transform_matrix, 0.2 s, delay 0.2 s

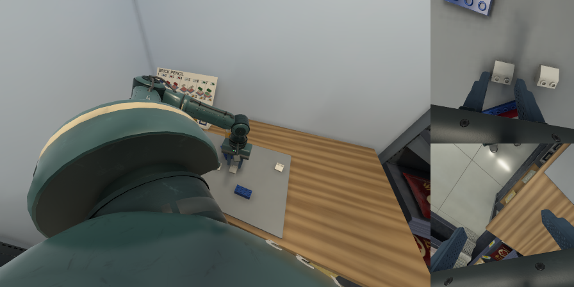R 346 -102 388, 0 0 -100, 0 100 0, 110. L 352 394 54, 0 1 -100, -63 78 1, 37. Base. Head 60 43. Camera 71 72 573, 36 63 -69, 87 -50 0
right matrix: -1.000 0.000 0.000 0.346 0.000 1.000 0.000 -0.102 0.000 0.000 -1.000 0.388; gripper: 0.110
left matrix: -0.780 -0.626 0.000 0.352 -0.625 0.780 0.012 0.394 -0.008 0.009 -1.000 0.054; gripper: 0.037
base: 0.000 0.000 0.000
head: 1.050 0.757

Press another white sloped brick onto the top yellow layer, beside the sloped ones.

right matrix: -1.000 0.000 0.000 0.346 0.000 1.000 0.000 -0.102 0.000 0.000 -1.000 0.387
left matrix: -0.782 -0.623 0.002 0.351 -0.623 0.782 0.012 0.394 -0.009 0.008 -1.000 0.049
head: 1.048 0.757
